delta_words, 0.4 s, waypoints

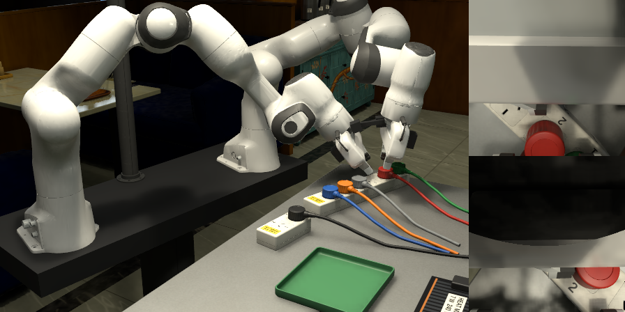R 327 532 1411, 64 77 -9, -15 1 -99, 80. L 364 508 1366, -20 98 3, 14 0 99, 48. Camera 588, -1 34 94, 100 2 0

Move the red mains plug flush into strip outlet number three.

R right 1 near 1 L down 2
